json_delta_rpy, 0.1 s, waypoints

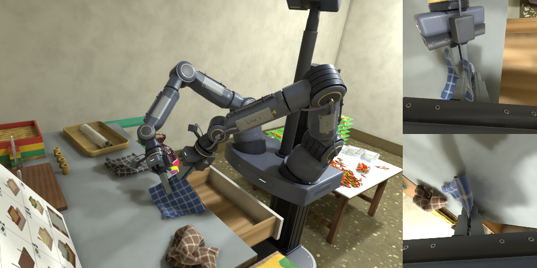R 561 -33 821, 0 78 -63, -66 -47 -58, 3. L 522 -15 878, 28 -42 -86, -95 -1 -31, 11. Base. Camera 997 675 1390, -57 -72 -39, -80 59 7

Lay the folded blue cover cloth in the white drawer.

{"right": {"position": {"x": 0.0, "y": 0.1, "z": -0.2}, "rotation": {"roll": 0.1, "pitch": -0.2, "yaw": 0.5}, "grip": 0.00}, "left": {"position": {"x": -0.7, "y": -0.4, "z": -0.3}, "rotation": {"roll": 0.0, "pitch": -0.1, "yaw": 0.0}, "grip": 0.26}, "base": {"forward": -0.5, "left": 0.0, "turn_left": 0.0}}
